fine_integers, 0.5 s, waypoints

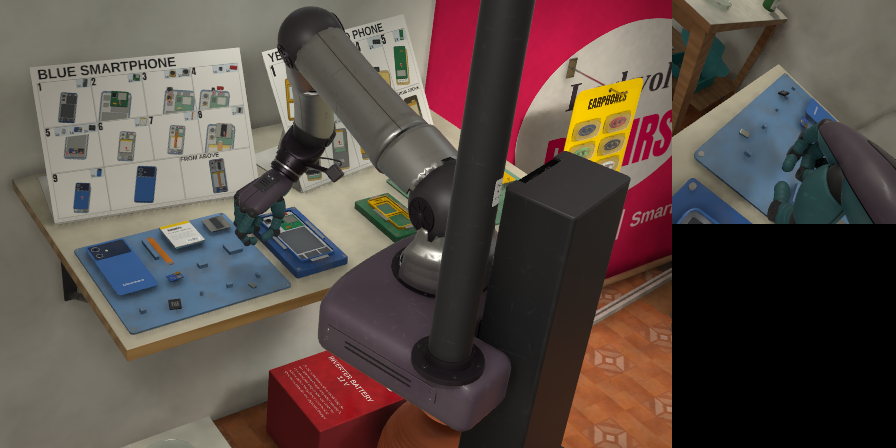R 536 -123 40, 2 9 -100, 15 98 9, 4, tips 17 32 106, 18 59 107, 6 43 73, -10 41 65, -22 39 59. Base. Camera -525 971 1042, 53 -66 -53, -75 -66 7
53574,-12327,3992,2433,31179,1397,405,1742,3229,10627,1820,5950,10742,609,4317,7348,-1026,4070,6543,-2153,3896,5944,0,0,0

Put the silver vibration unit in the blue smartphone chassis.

48792,-6299,2313,1086,31351,921,371,1746,3262,10611,1822,6042,10733,553,4327,7397,-1030,4074,6556,-2093,3904,5929,-2,1,0
